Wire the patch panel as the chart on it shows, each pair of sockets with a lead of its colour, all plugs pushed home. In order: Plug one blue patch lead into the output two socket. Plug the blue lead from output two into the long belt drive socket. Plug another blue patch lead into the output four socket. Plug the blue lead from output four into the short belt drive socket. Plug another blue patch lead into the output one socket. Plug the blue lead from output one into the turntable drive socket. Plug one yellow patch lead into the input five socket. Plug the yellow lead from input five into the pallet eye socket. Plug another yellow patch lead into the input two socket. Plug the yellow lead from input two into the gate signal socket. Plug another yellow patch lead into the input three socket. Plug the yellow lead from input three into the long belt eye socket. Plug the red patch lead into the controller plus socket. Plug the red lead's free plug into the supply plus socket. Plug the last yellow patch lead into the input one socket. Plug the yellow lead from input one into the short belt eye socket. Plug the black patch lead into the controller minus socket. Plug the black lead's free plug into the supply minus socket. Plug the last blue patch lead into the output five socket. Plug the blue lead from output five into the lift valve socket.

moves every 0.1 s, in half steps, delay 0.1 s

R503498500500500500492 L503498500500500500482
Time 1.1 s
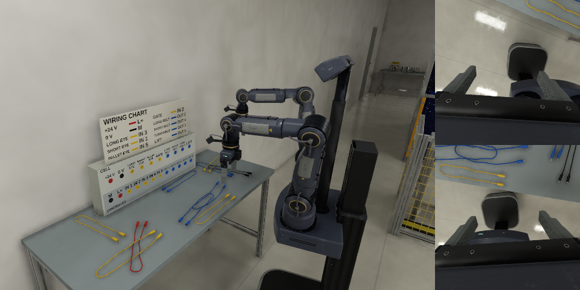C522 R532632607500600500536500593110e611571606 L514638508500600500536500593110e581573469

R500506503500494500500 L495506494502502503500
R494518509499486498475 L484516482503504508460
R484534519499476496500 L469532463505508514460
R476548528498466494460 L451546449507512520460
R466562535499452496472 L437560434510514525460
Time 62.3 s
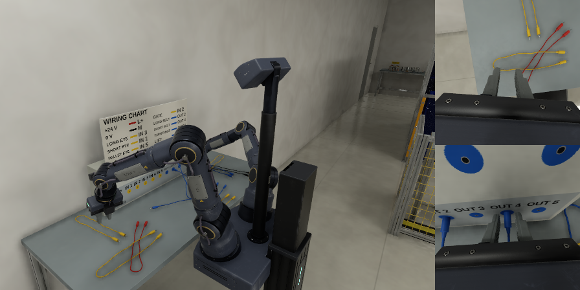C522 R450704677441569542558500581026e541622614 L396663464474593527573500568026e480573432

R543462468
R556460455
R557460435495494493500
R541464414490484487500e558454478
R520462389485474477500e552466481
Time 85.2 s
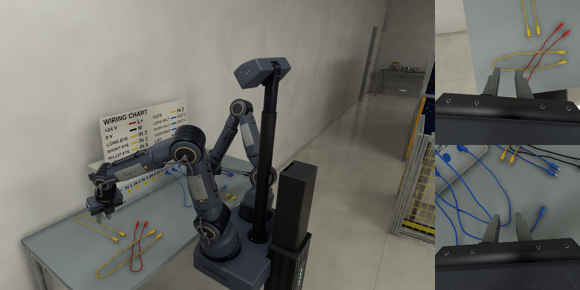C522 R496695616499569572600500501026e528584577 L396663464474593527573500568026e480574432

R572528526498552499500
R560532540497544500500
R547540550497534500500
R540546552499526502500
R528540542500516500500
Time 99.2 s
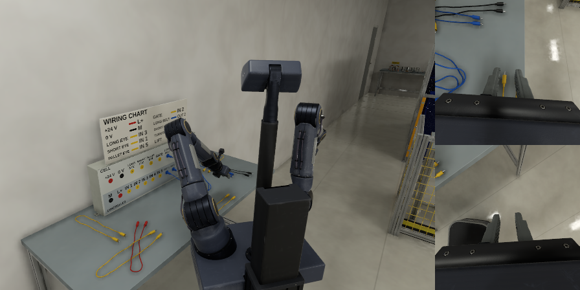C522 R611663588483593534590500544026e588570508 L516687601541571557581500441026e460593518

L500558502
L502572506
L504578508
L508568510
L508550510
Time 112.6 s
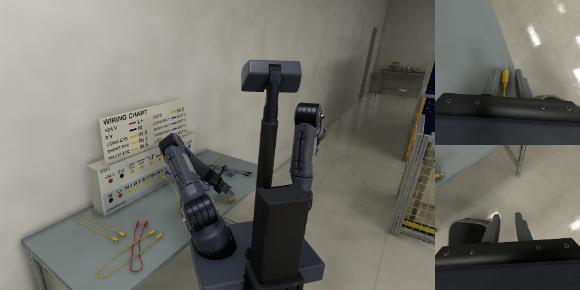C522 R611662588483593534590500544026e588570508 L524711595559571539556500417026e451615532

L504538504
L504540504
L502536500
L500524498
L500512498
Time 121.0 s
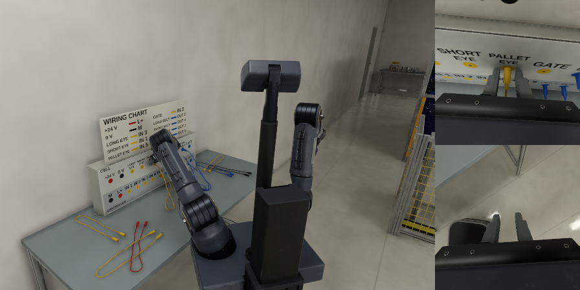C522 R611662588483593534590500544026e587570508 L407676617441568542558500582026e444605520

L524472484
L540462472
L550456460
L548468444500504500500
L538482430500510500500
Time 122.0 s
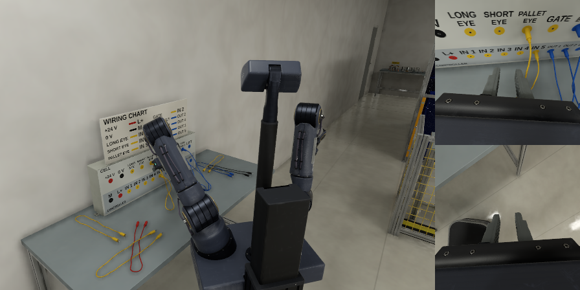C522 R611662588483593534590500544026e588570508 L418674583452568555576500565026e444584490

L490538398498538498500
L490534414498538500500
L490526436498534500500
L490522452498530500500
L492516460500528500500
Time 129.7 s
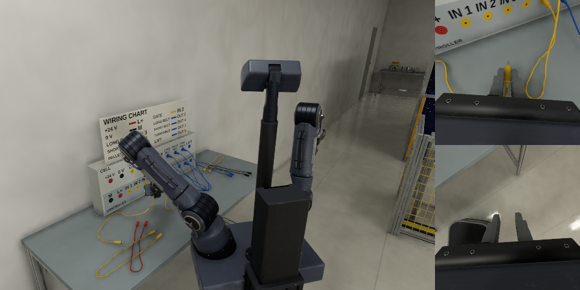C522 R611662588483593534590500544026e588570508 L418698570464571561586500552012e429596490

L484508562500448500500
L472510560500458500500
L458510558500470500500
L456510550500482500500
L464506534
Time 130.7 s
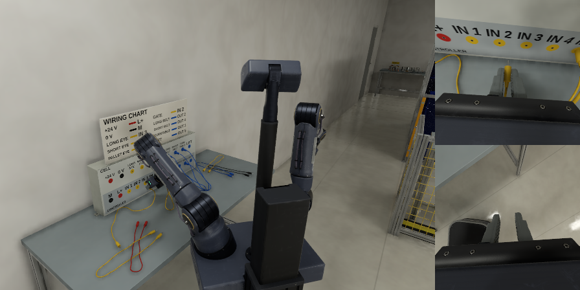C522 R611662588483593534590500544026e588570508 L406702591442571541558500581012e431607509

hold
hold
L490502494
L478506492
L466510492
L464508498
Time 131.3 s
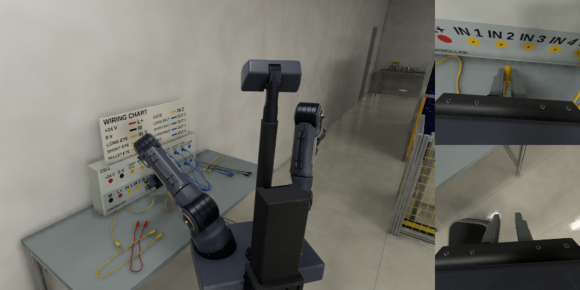C522 R611662588483593534590500544026e588570508 L402703590442571541558500582012e430608509

L466506504
L474502508
L480500508500500502500
L486498508
L490498508
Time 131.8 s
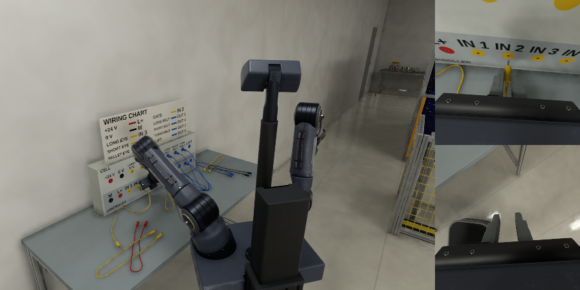C522 R611662588483593534590500544026e588570508 L395704592442570541558500581012e428610509

L490496508
L490498508
L488496508
L486496510502500502500
L484496512
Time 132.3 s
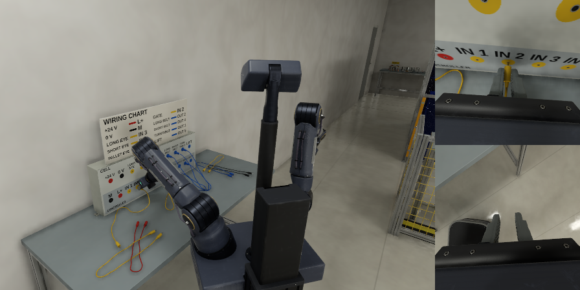C522 R611662588483593534590500544026e588570508 L392704593442571541558500582012e428612510

L482496512504500504500
L480496514
L482496512504502504500
hold
hold
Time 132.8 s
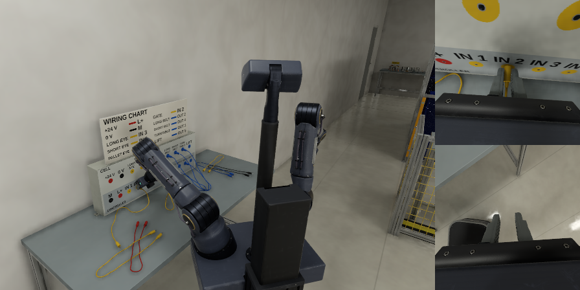C522 R611662588483593534590500544026e588570509 L391704594442570541558500581012e428613511

L492496506504500504500
L496498502504500504514
L498498502
hold
hold
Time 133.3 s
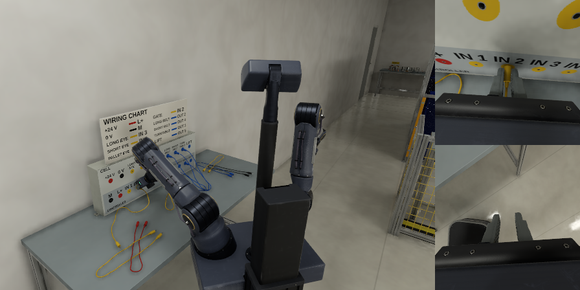C522 R611662588483593534590500544026e587570509 L391704594441569541558500582012e428612511

hold
hold
L502494496
L512484490
L524472482
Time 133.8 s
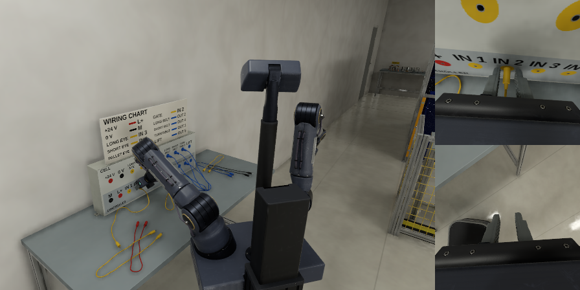C522 R611662588483593534590500544026e588570508 L391704595441569542558500581026e428612511

L544462468e508464474
L556462456500502500500
L558468450500510500500
L546476454500520500500
L530486456500534500500
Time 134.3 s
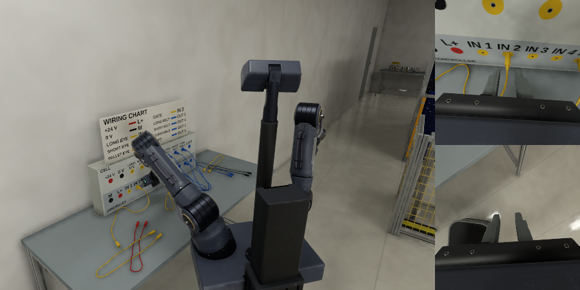C522 R611662588483593534590500544026e588570508 L403696586443568545562500579026e431600501

L516492460500546500500
L510498458498556500500
L508498454498562498500
L510500452500564498500
L510500450500564498500
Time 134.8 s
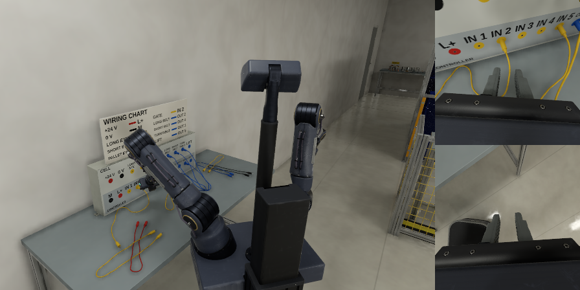C522 R611662588483593534590500544026e588570508 L406694575468569565590500544026e426596482

L510500448500564500500
L510496448500564500500
L508496446500564500500e470538420
L506496446500564500500e478534440
L508498448502564500500e480534458
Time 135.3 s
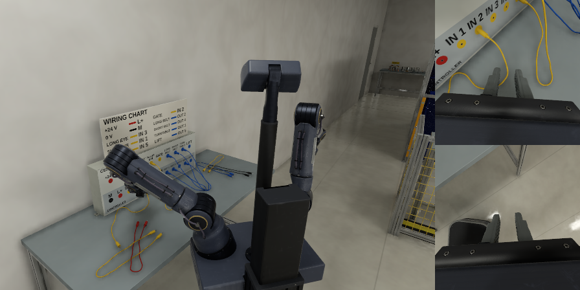C522 R611662588483593534590500544026e587570508 L409694562508570571599500489026e418604460

L506500444500564500500e480534470
L502500442500562498500e480534482
L498500438500562498500
L492502434500564500500
L488504434500564500500
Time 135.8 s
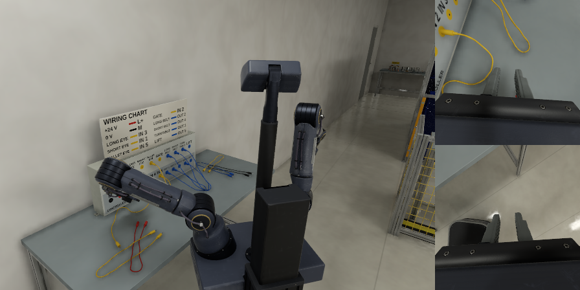C522 R611662588483593534590500544026e587570508 L409694547545569556578500437026e413612455

L480508432498564500500
L470510426498564500500
L454514420500562500500
L440520418500560500500
L420526416500556502500
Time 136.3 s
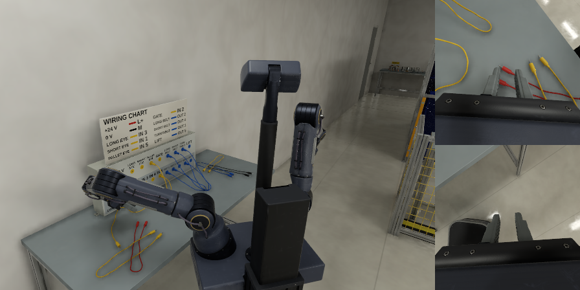C522 R611662588483593534590500544026e587570508 L401697527568570523532500405026e407625460

L412532420498548502500
L420536426498540502500
L442540442500532502500
L470538462500522502500
L492534480500514502500
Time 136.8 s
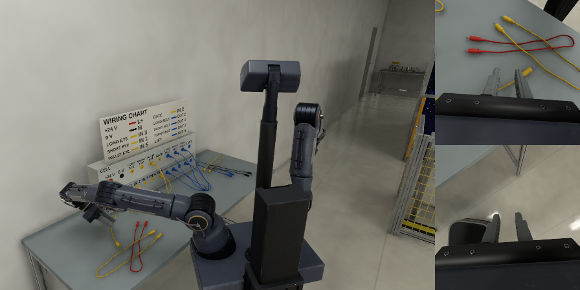C522 R611662588483593534590500544026e588570508 L382706509571570498497500400026e403641470

L504524492
L506512498
L504506500
hold
hold
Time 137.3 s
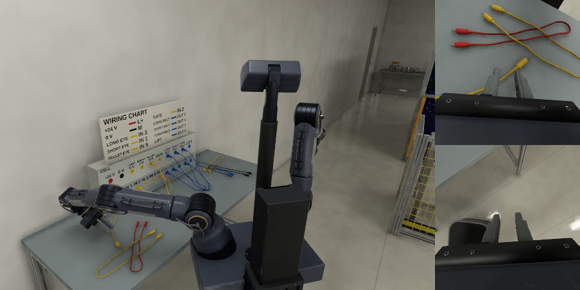C522 R611662588483593534590500544026e588570508 L382711508570571495493500400026e403643470

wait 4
L502496500
hold
hold
hold
L506500494500502508500
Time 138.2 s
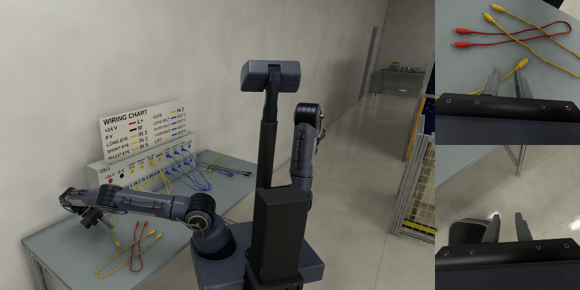C522 R611662588483593534590500544026e587570508 L382711508570571495493500400026e403643470

L512504490502504520500
L518506484504508532500
L520506482504510542500
L522506482504508544500
L520506484506508538500e528430458
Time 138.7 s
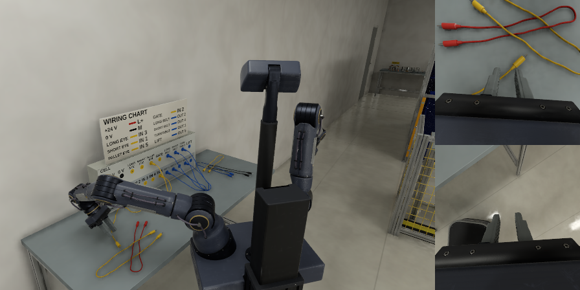C522 R611662588483593534590500544026e587570508 L386713504547588493487499401026e407624460

L514516490504506526500
L508526494504504516500
L504530496
L502526496500500502474
L502514498500500500500
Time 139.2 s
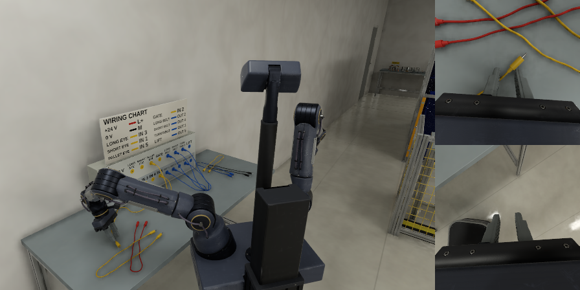C522 R611662588483593534590500544026e587570508 L388719503535593494484500401026e409621456

hold
hold
hold
hold
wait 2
L502484500500500500525
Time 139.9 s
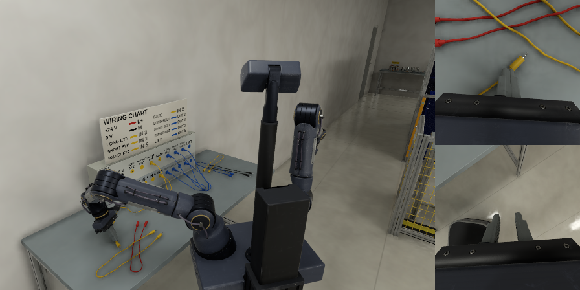C522 R611662588483593534590500544026e587570508 L388720503535593494484500401000e409621456

L502470498500500496526
L500466498498500490500
L498472498496500482500
L498478498496500470500
L498480494494500464500
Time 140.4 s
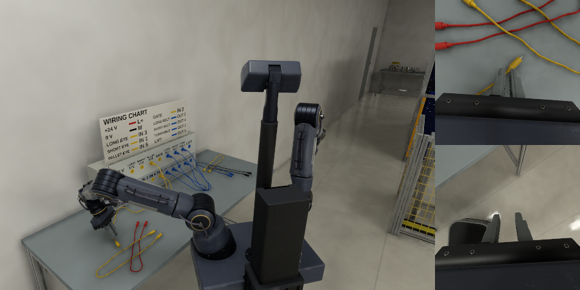C522 R611662588483593534590500544026e587570508 L387714503542591493484500401015e408621457

L496482494494500462500
L498482496494500466500
L500488496496500474500
L500490498496500484500
L500494498498500490500
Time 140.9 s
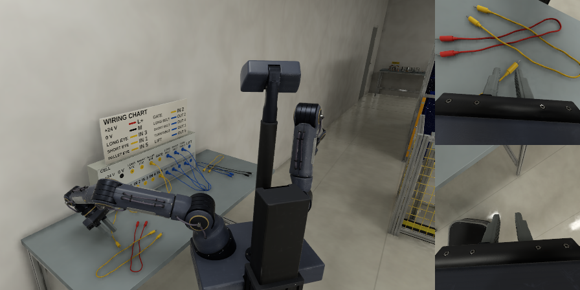C522 R611662588483593534590500544026e587570508 L386710502567573489484500401026e404636465

hold
L502498498500500498500
hold
hold
L504500498500508500500
L506502496500516500500
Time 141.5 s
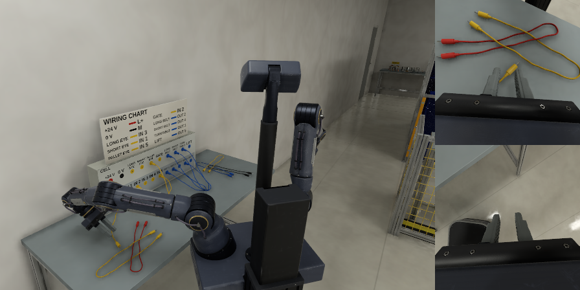C522 R611662588483593534590500544026e587570508 L386709502570571488483500401026e403637466

L512504492500526500500
L514508488500536500500
L516510488500546500500
L516512490500552500500
L516512488500552502500
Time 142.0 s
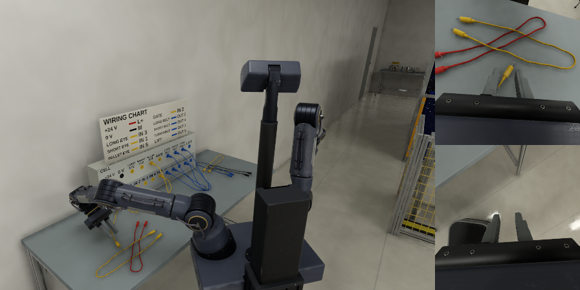C522 R611662588483593534590500544026e587570508 L388711500565570471459500409026e404637470

L514510488500546502500e502492510
L512510490500538500500e498508498
L510514494500530500500e494526488
L506520496500518500500e492536488
L504528498500510500500e494534496
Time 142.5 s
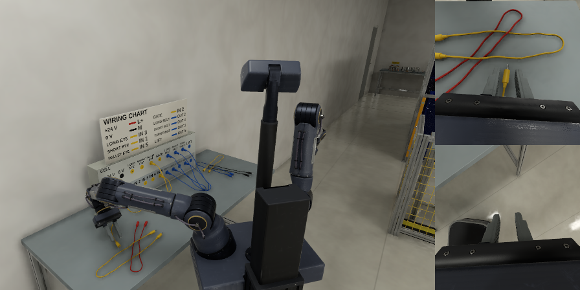C522 R611662588483593534590500544026e587570508 L392715498548571448427500432026e403639471

L502528498e496528500
L502524498500502500474
L502512498
hold
hold
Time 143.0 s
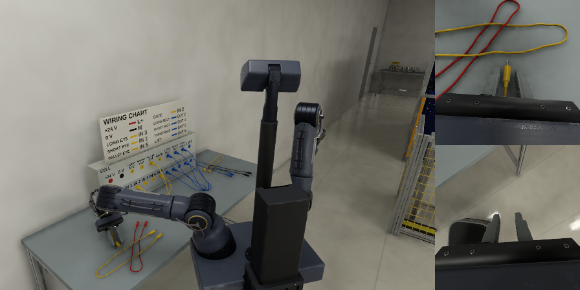C522 R611662588483593534590500544026e588570508 L392721498547570446425500434026e403644471

hold
hold
hold
hold
L502480498
L504458500502496502500
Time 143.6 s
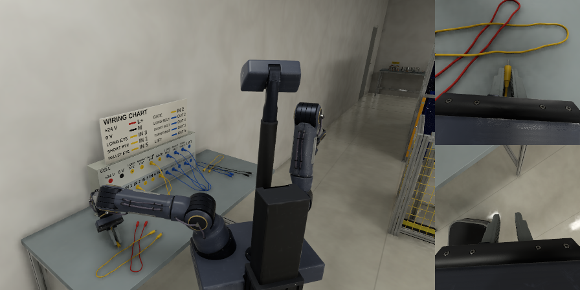C522 R611662588483593534590500544026e588570508 L392721498547570446425500434011e403643471

L514436508504488504500
L528424516506480504500
L546426528508468508500
L558436538510456512500
L568442544510446516500e522436450
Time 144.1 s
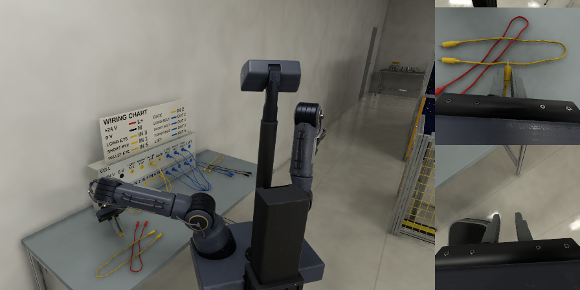C522 R611662588483593534590500544026e588570508 L398705502551575459437499422011e406628464

L572440548510442516500
L574438550510440518500
L574436552508438520500
L572438550504438520500
L568438550502438520500
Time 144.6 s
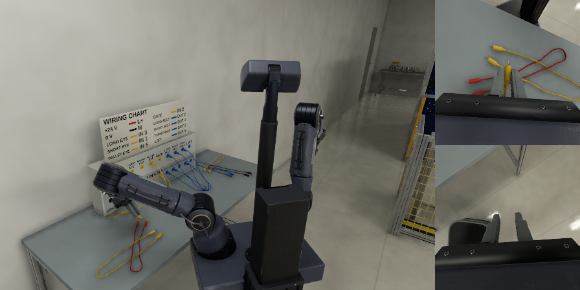C522 R611662588483593534590500544026e587570508 L416690515550586491484499401011e417606453

L566442550500438520500
L562446552500438518500
L558450556498438516500
L554454558496438512500
L550462562496438508500
